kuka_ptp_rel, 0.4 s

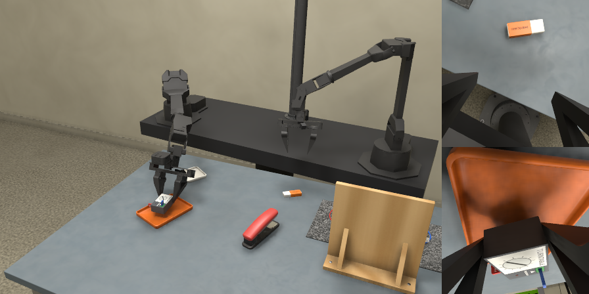R joints 37 57 44 -19 51 38, 626 -102 39, 52 8 -85, -14 99 1, 44. L joints 65 1 118 -24 60 -87, 267 197 121, 34 11 -94, 28 -96 -1, 65. Camera 1488 631 773, -76 -47 -45, -51 86 -2

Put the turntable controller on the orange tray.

R: PTP_REL {A1 0.22, A2 0.04, A3 3.81, A4 -1.71, A5 -5.07, A6 2.25}
R: GRIP(34.2)
